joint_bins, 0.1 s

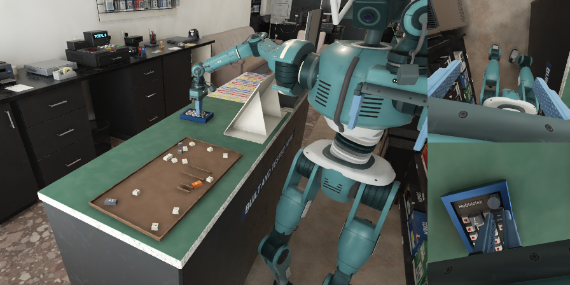R joints 81 129 -111 79 -78 64 -166, 11 -714 905, 0 0 -100, 93 36 0, 12. L joints 127 45 -92 120 125 -97 77, 320 148 1202, 0 0 -100, 0 -100 0, 110. Torso joints 444. Base. Camera 911 250 1440, -64 -61 -48, -70 72 2

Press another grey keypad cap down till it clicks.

128 128 128 128 128 128 128 16 128 128 128 128 128 128 128 255 128 128 128 128
